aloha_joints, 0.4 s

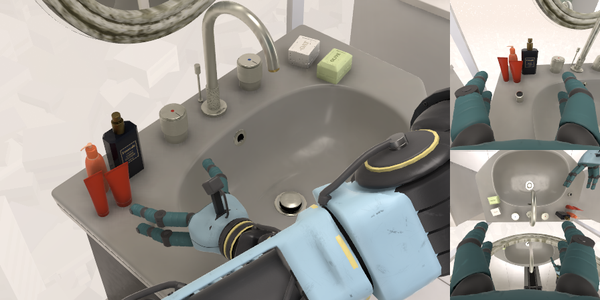R joints 132 2 -126 42 -39 103 121, 546 -86 445, 0 0 -100, 0 100 0, 112, tips 19 -66 131, 19 66 131, -19 66 131, -19 -66 131. L joints 54 63 -114 127 -48 -73 -153, 451 200 95, 97 -9 -21, -9 -100 0, 112, tips 19 66 131, 19 -66 131, -19 -66 131, -19 66 131. Torso joints 779. Camera -56 569 792, 53 -49 -70, -71 -70 -5
[0.948, 1.099, -1.993, 2.210, -0.841, -1.273, -2.666, 1.00, 0.019, 0.066, 0.131, 0.019, -0.066, 0.131, -0.019, -0.066, 0.131, -0.019, 0.066, 0.131, 2.305, 0.037, -2.205, 0.728, -0.679, 1.793, 2.118, 1.00, 0.019, -0.066, 0.131, 0.019, 0.066, 0.131, -0.019, 0.066, 0.131, -0.019, -0.066, 0.131, 0.779]

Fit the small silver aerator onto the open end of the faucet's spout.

[0.928, 1.048, -1.987, 2.089, -0.857, -1.238, -2.599, 0.80, 0.019, 0.052, 0.131, 0.019, -0.052, 0.131, -0.019, -0.052, 0.131, -0.019, 0.052, 0.131, 2.304, 0.036, -2.206, 0.726, -0.679, 1.794, 2.118, 1.00, 0.019, -0.066, 0.131, 0.019, 0.066, 0.131, -0.019, 0.066, 0.131, -0.019, -0.066, 0.131, 0.779]
